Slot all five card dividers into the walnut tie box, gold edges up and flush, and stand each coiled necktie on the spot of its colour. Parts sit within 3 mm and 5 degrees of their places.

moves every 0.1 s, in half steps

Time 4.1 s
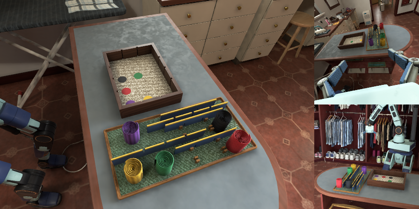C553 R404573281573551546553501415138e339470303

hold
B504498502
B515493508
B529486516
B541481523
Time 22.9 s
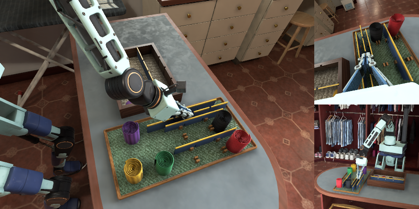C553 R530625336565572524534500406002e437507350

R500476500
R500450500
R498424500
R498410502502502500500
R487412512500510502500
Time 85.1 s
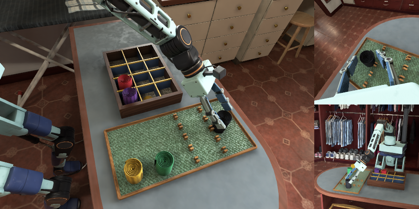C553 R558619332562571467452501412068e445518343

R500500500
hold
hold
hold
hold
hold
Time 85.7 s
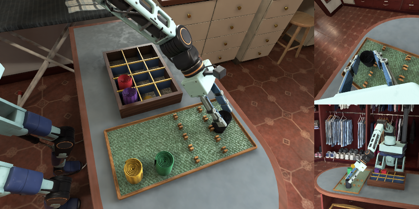C553 R558619332562571467452501412051e445518343

R500476500
R500448500
R500416500
R496402501
R470414518
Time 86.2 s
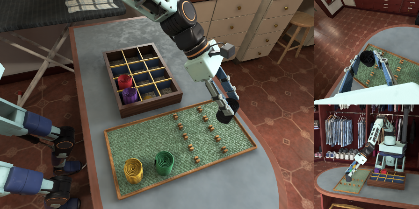C553 R557601332562571467452501412051e441509339

R439440537e450432522
R420470551e447438540
R411490557e446448542
R407500556e447458540
R404504558500502502500e447462538
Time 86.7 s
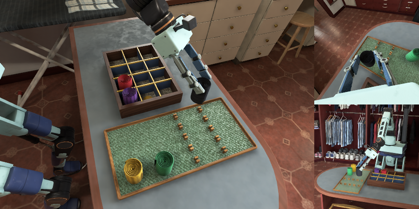C553 R534595347563571468453501412051e426492348

R404502558
R404504558
R405504556500502502500
R404504558
R406502558
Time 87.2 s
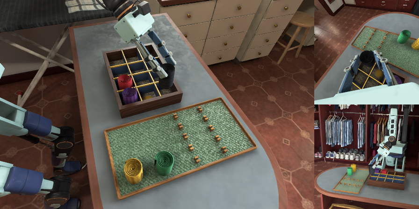C553 R508595363562571467452501412051e412484356

R404502558
R406504558
R406504558
R406502558500504500500
R404504558
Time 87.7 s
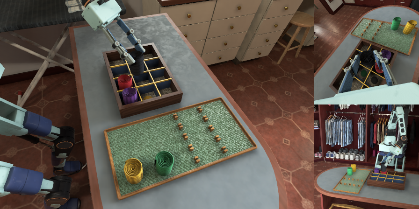C553 R482596379562571467451502413051e400479361

R409510557
R418522553
R446536534
R474544515
R493534505500500502500
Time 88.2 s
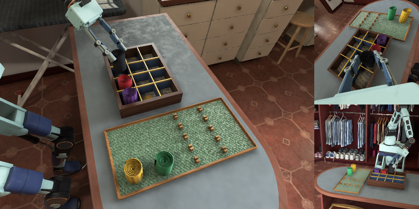C553 R466604388561571466451501413051e396482368

R498514502
R500504500
hold
hold
hold
hold
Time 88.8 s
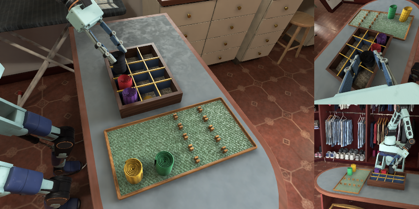C553 R466605388561572466451501413051e397483369

R500520500
R502542500
R502554500
R500554500
R500542500
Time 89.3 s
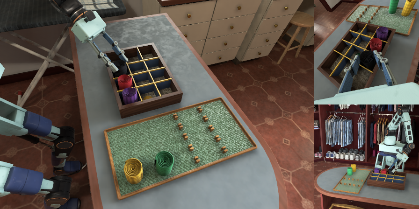C553 R467617388561572466451501413051e401489376

R500528500
R500512500
hold
hold
R500502500500500500514
R500502500500500500511
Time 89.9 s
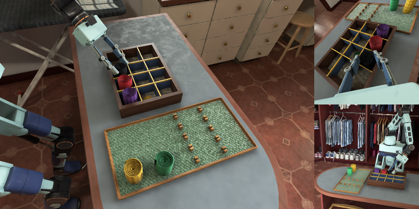C553 R467619388561572466451501413052e402491378

hold
hold
hold
hold
R500478500
R501456496
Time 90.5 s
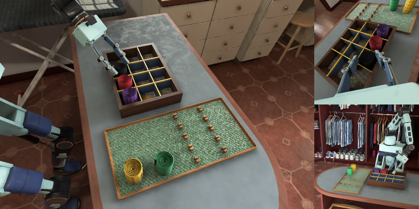C553 R467618388561572466451501413062e401490377

R508444471503498505500
R520448445506496511508
R528468422509494514500
R533488411509492516500
R534500405507490516500
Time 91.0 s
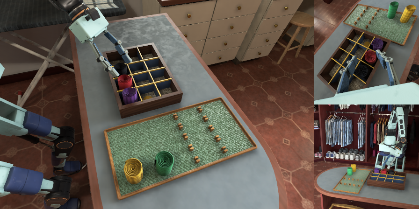C553 R472607372555579473455501411070e399478359

R534502405505492513500
R534502405506492511500
R534502405504492509500
R534502405503492507500
R533500407502490502500
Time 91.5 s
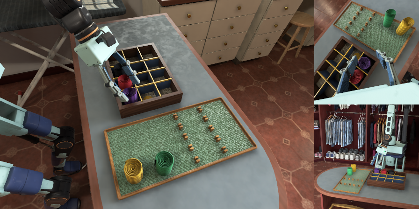C553 R482608346549585481463501407070e402475344

R533500407500490498500
R533500407499492496500
R532502413497494495500e523504450
R530500423497494493500e523504429
R530500423496492491500
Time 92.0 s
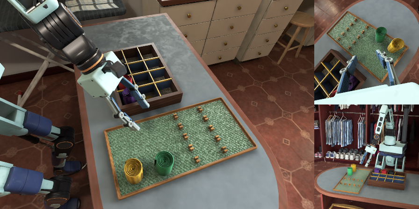C553 R491608321553584484470501405070e408475331

R531500419497492487500
R533500419497492485500
R533502421497492485500
R531508431497492487500
R528512453498494489500e510528422
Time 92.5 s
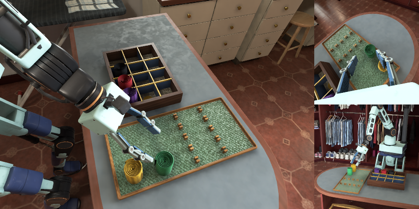C553 R499609300563576485477500403070e412480307

R520512473500496492500
R509508487499498496500
hold
R500502500
R500502500
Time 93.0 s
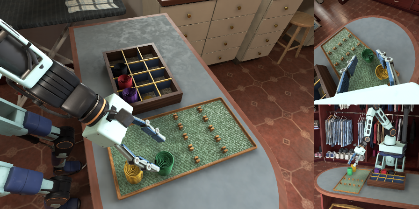C553 R502611296566574486479500402070e413483299

hold
hold
R513506495
R526514491
R526524493
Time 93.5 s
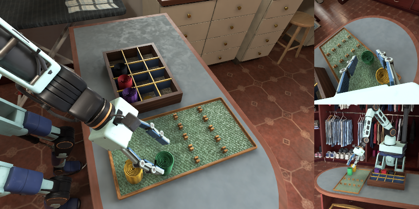C553 R506613295566574486479501402070e415485299

R519530496
R509530498
R502528498
R500516500
hold
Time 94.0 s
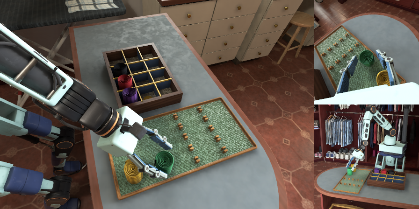C553 R508620294566574486479500402070e421491296

hold
hold
R500500500500500500472
hold
hold
hold
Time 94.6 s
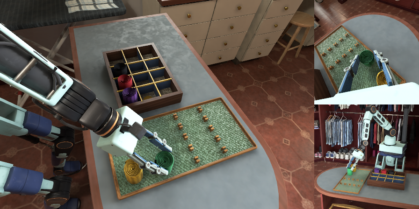C553 R508620294566574486479500402052e421491295

hold
hold
hold
hold
R500476500
R500450500
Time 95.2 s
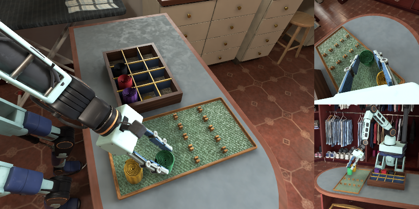C553 R508616294566574486479501402051e420490296

R498422500
R499408504
R494414529
R486432558500498500500
R481464582498496500500
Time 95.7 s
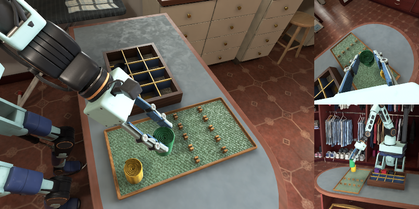C553 R505595303566574487480501402051e406476310

R476490595498494502500
R475500601500494500500
R475500601500494500500e491492553
R475502603500494500500
R475502603500494500500
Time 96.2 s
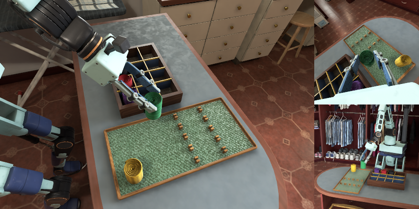C553 R498595331567574490486500401051e402472325

R475500601500494500500
R475500601500494502500
R475502603502494502500
R475502601502492500500
R475500601500492500500
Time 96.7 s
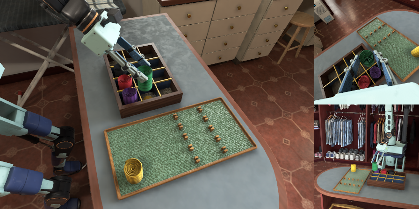C553 R491596360567574495492501400051e401472336

R475500603500494500500
R475502603500494500500
R475504601502494500500
R478510598502494500500
R480520588500494500500
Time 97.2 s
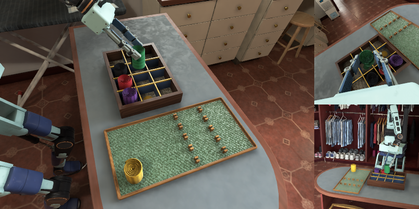C553 R484597387567574498497500400051e403475346

R486532556
R493540525502498498500
R498528508502498498500
R500512500
R500504498
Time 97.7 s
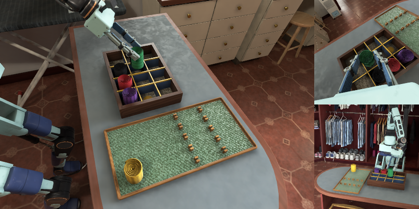C553 R483604393567574499498501400051e408480352

hold
hold
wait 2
R500520500
R500542500
R500554500
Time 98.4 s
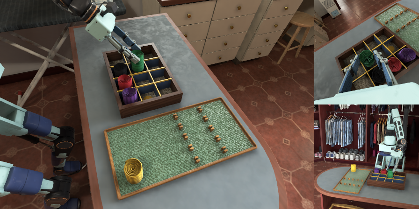C553 R483609393567574499498501400051e411483354

R500554500
R500542500
R500528502
R498512500
R498504500
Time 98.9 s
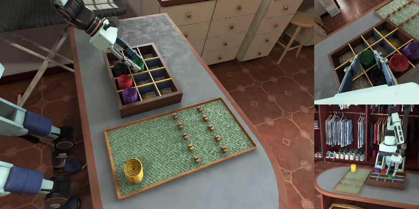C553 R483619393568574499498501400051e418489358

R498500500500500502500
hold
hold
R500502500500500500515
R500502500500500500511
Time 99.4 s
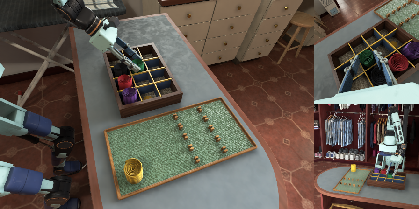C553 R483619393567574499498501400051e418489358

hold
hold
hold
hold
R500478500
R501456494
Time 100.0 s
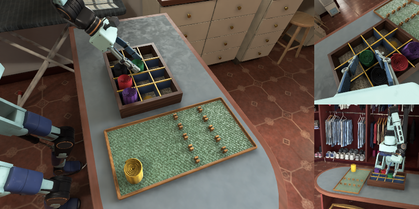C553 R483617393567574499498501400062e417488357

R498444469500504502500
R498448440501510506508
R499466416500514508500
R497488403500516508500
R499500398500516508500
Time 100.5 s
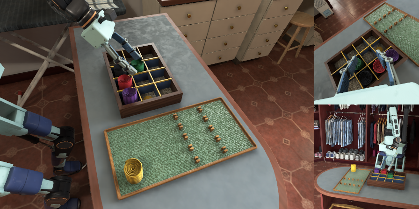C553 R482607376563578494489501401070e407478346

R497502397500516508500
R497502397501516506500
R498502400501516504500
R497504397499516504500
R496502399500516502500
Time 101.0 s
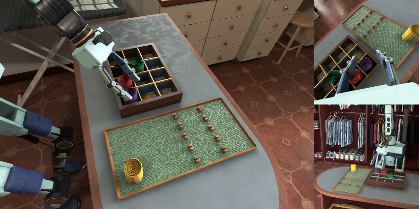C553 R482607347557581486474501403070e404474336

R496502399500516500500
R497502397498516500500
R498502400498516498500
R498502400497516495500
R497500397497518495500
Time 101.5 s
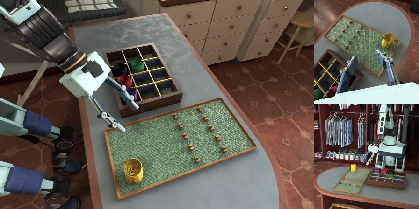C553 R481608319555580477460501408070e404473327

R498502400497516493500
R499506406495514493500
R501508416495512495500
R505512438497510495500
R508514459497506495500
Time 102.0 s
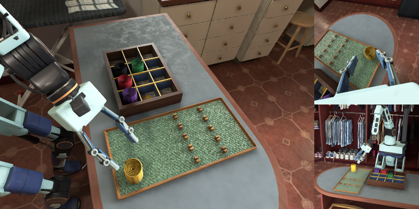C553 R481610295556576468449501414070e408476318

R506510481
R503504495498502500500
hold
hold
hold
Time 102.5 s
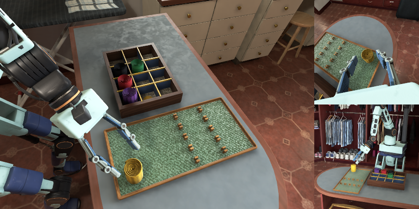C553 R482611293556575466448500415070e410477317

R511506494
R521516486e520516473
R521526486e525522466
R514530491e527526467
R506530499e525524466
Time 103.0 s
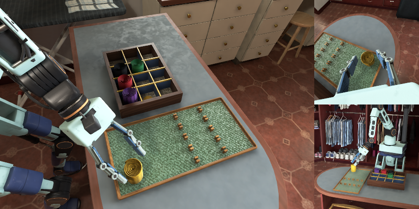C553 R486616290556575466448500415070e416482311

R502528500e522522474
R500516500e513512488
Re503502496
R498500500
R498500500502500500500
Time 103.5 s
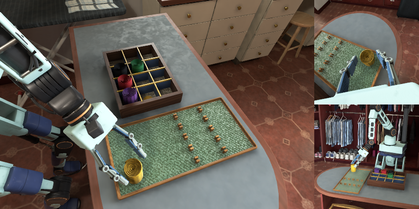C553 R486620290556575466448500415070e419485307

R500500500
hold
R500500498500500500472
hold
R500500500
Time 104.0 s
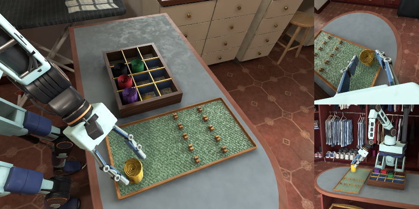C553 R486620290556576466448501415060e418485307

hold
hold
hold
hold
hold
R500476500
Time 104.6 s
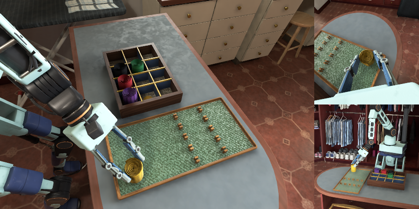C553 R486620290556576466448501415052e418485307

R500446500
R498418500
R501404506
R505414536500496500500
R510440571498492500500
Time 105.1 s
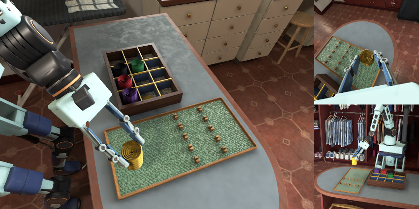C553 R487598295557576468450501414052e401472317

R513470595498490500500
R515490605500488500500
R514500609500486500500
R514502611500486500500
R514502611500488500500
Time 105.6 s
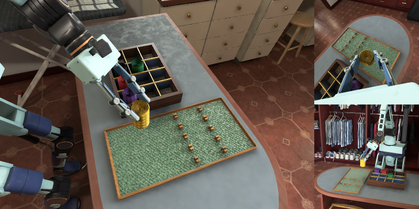C553 R490596325560575474460500408052e399471327

R514502611502486500500
R514502611502486500500
R514502609500486498500
R513508607500486498500
R511518594502488500500
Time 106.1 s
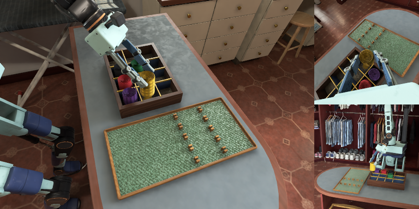C553 R494597355563575482471501404052e406475335

R507532563
R504542529
R502532509500498498500
R500512502
R498502500
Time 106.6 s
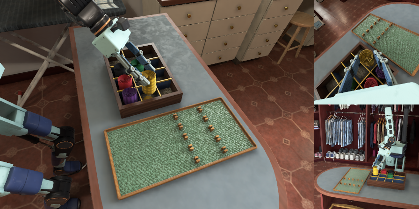C553 R495604361564575483474501404052e413480340

hold
R500502498
hold
hold
hold
R498520500500500502500
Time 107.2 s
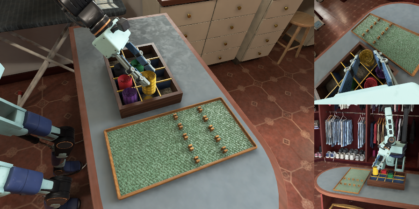C553 R495605361564575483474501404052e413480340

R498542500
R500554500
R498554500
R498542500
R500528500
